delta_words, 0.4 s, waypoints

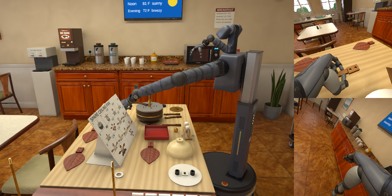R 506 262 2144, -13 99 11, -76 -17 63, 96, tips 15 -12 123, 21 106 124, 4 106 125, -13 107 122, -28 104 102. L -168 578 1447, 4 87 49, 100 0 -8, 4, tips 18 -32 106, 18 -59 108, 6 -45 63, -10 -42 56, -22 -41 51. Base. Camera 1437, 0 32 95, 100 1 0

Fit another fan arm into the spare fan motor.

R left 1 tipaway 0 L right 39 up 33 near 1 cw 22 close 4t500496498i501508496m500500500r499500500l501501501 B500500500
